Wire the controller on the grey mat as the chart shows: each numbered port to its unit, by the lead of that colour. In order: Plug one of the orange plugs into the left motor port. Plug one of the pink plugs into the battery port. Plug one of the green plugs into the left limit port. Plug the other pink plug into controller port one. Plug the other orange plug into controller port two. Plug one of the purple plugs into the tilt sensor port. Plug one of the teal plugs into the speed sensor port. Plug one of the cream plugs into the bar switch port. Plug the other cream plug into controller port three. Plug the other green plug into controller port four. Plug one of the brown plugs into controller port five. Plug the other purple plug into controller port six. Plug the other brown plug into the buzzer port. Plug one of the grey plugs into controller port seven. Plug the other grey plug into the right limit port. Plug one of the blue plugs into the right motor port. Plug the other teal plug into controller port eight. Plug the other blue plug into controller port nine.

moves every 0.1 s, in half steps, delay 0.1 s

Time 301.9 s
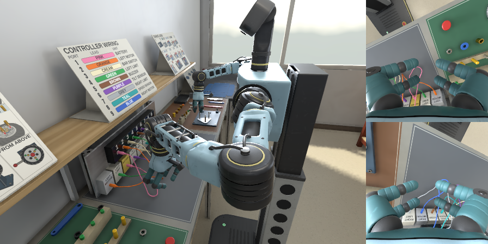C526 R519623534495599485507485401027t519479609i519521609m481521609r481479609e594560566 L481622380500600500437500422026t519521609i519479609m481479609r481521609e527561320

R532492518517494495500
hold
hold
hold
hold
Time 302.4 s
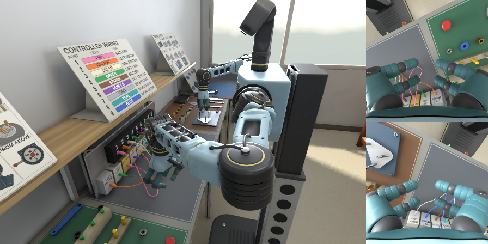C526 R526622538499600499511499401027t519479609i519521609m481521609r481479609e597557565 L481622380500600500437500422026t519521609i519479609m481479609r481521609e527561320

hold
hold
hold
hold
hold
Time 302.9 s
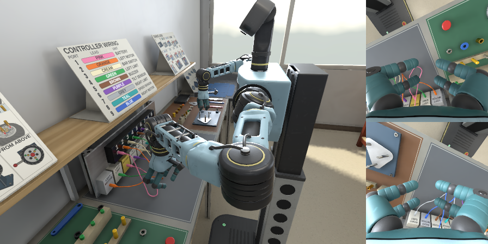C526 R526622538500600499511500401027t519479609i519521609m481521609r481479609e597557565 L481622380500600500437500422026t519521609i519479609m481479609r481521609e527561320

hold
hold
hold
hold
hold
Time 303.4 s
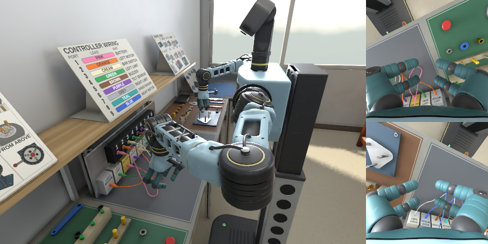C526 R526622538500600499511499401027t519479609i519521609m481521609r481479609e597558565 L481622380500600500437500422026t519521609i519479609m481479609r481521609e527561320

done
